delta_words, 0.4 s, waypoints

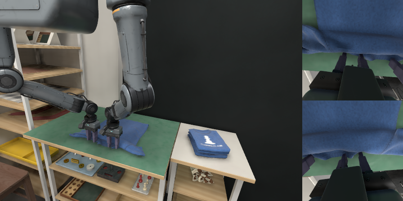R -185 548 739, 0 100 0, 98 0 -22, 36. L -327 548 792, 0 100 0, 92 0 -38, 36. Base. Camera 571, 2 33 94, 100 -7 0

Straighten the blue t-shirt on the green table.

R right 2 down 3 away 7 L right 2 down 2 away 7 B500500500
